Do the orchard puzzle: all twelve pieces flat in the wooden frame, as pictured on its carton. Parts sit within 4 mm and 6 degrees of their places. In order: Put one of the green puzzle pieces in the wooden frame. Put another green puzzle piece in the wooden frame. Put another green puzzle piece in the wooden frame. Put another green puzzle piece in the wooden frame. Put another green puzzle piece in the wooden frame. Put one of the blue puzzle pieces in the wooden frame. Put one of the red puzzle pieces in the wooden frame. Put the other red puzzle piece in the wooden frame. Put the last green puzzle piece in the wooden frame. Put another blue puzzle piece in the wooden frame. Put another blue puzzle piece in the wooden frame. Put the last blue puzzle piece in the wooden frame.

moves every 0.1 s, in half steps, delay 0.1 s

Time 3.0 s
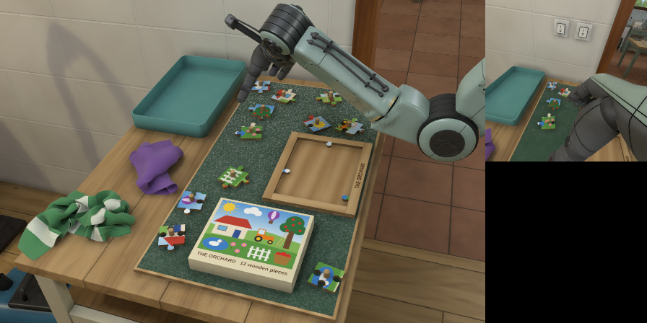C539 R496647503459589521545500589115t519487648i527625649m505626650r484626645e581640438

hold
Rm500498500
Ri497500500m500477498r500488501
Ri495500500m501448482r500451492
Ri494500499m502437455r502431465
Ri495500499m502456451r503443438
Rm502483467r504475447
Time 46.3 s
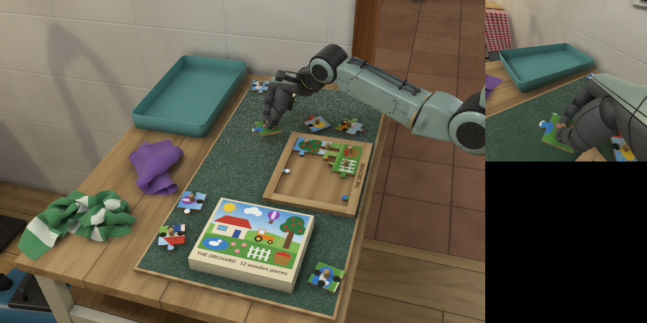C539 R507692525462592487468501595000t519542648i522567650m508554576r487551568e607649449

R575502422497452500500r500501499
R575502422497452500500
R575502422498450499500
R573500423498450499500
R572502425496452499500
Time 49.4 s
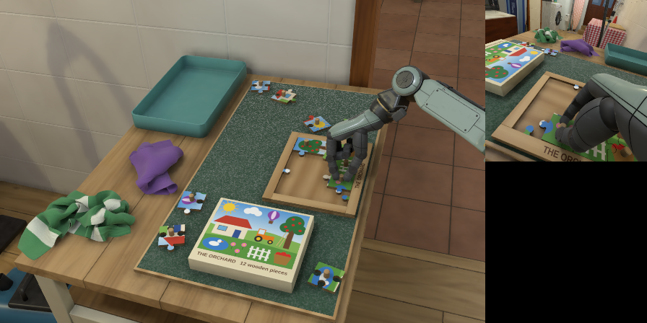C539 R544704485486592463406500535000t520542648i522567650m508554576r486551567e629653429

hold
R501506498t501509498i502490497
Rt501504499i501496499
Rt500499500i499500500
R501504498i499500500
R501502498t500499500i500501500
R501496498500498500500t500499500
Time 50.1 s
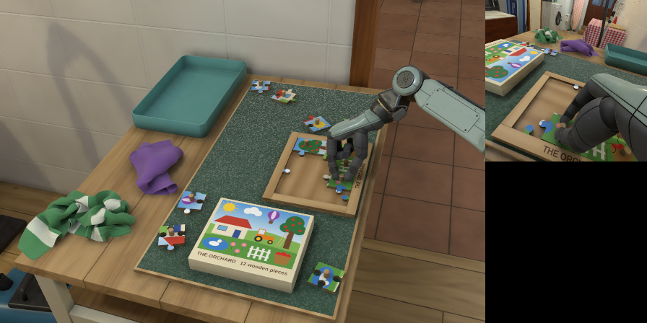C539 R544704485486592463406500535002t521540648i521569651m508554576r486551567e629653429

R501476498500496500500t500498500i500502500
R498450496500490500500t500494500i499507499m500500502r500499502
R491436477501480498500t499491500i498511499m500499506r500498506
R485436453501470498500t499492500m500499504r500497508
R477456428500462500500t499496500m500499508r500498508
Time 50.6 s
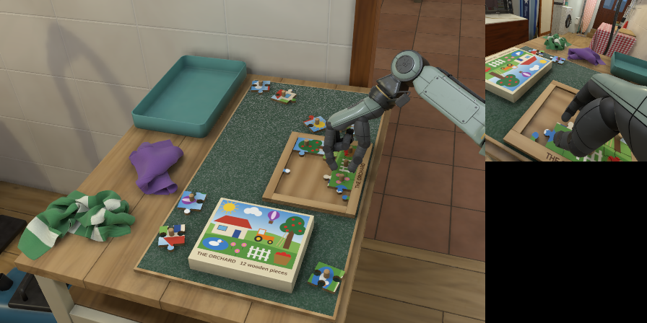C539 R543691480492592462402500520015t520532649i520579650m508553581r487549573e628653431

R471480407500458500500t500500501r500499506
R469494397500458500500t500501500m499500506
R470498396500458500500
R472500397499458502500m500501503
R472502397499460502500r500500501
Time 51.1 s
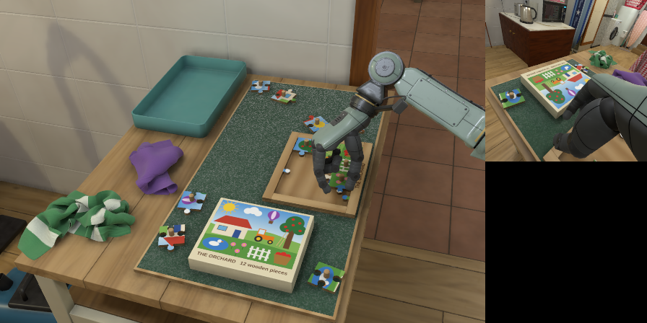C539 R536688453508593464402501480016t519532649i520581650m508552589r487548579e627653432

R470502396499460502500m500500501
R470500396499458502500
R470500396499458502500
R471506399499460502500
R475524413499464502500
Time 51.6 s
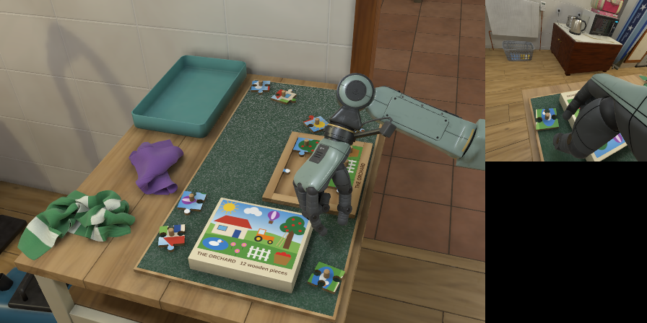C539 R529689424521593470417501444016t519532649i520581650m508552590r487548580e619653434

R480540431499470502500
R488552456499478502500
R494552479499486502500
R498534493499494502500
hold
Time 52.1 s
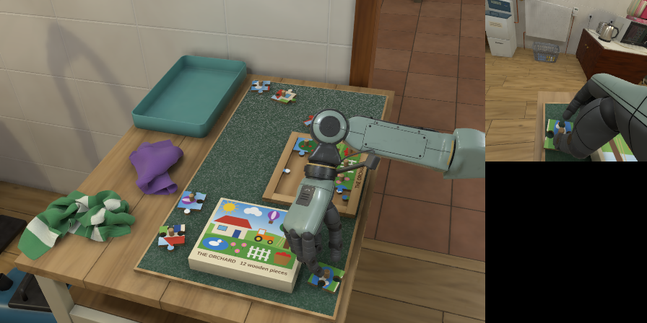C539 R526701414526593475429501429016t519532649i520581650m508552590r487548580e613652435

hold
hold
R500508500t500501500i500499500
R497518500t500505500i501495500
R497520500
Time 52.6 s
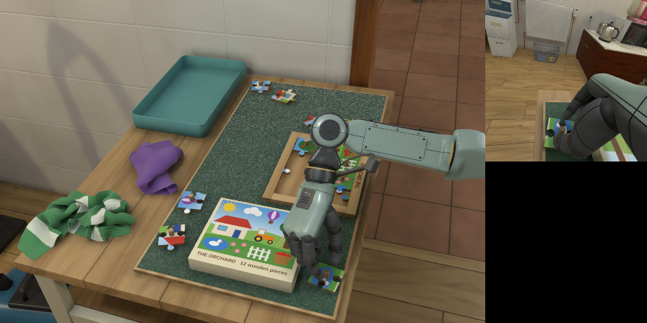C539 R526703414525593475429500430014t519533649i520579650m508552589r487548580e613652435

R500516500t500504500i500495500
Rt500504500i500495500
Rt500504500i500495500
R500500500t500504500i501495500
Rt500504500i501495500
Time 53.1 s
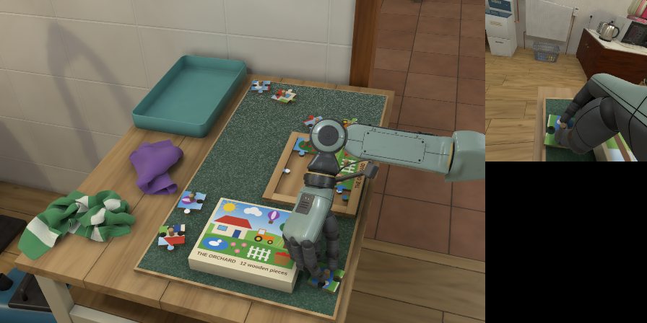C539 R526705414525593475429500430003t520540649i521571650m508552589r487548580e613652435

Rt500504500i501495500
Rt499500500i500499500
Rt500504498i500496498m500500499r500500499
Rt501508497i501492497m500500496r500500497
Rt501510497i501491497r500500496
